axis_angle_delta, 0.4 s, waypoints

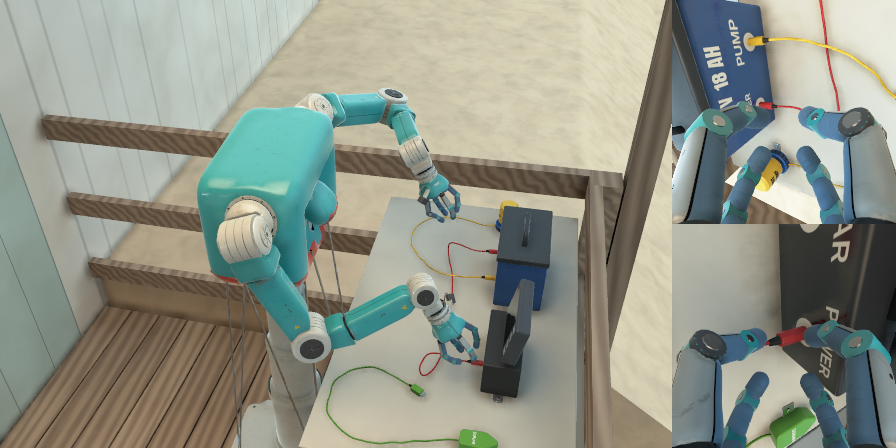R 516 -166 81, 53 -3 -85, 55 -75 37, 42, tips 0 -27 123, 30 0 124, 0 29 124, -27 0 123. L 430 238 205, 49 -8 -87, -72 -60 -35, 35, tips 0 24 123, 24 0 123, 0 -24 123, -24 0 123. Base. Camera 524 -1410 1395, -20 78 -60, 98 22 -4

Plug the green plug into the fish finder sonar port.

right position: -9.8 -2.8 2.8; rotation: -0.02 0.03 -1.00 19.1; gripper: 4.0; thumb: 0.0 0.0 0.0; index: -0.3 0.0 0.0; middle: 0.0 -0.2 0.0; ring: 0.1 0.0 0.0
left gripper: 3.5; thumb: 0.0 0.1 0.0; index: 0.0 0.0 0.0; middle: 0.0 0.0 0.0; ring: 0.0 0.0 0.0
base: 0.0 0.0 0.0
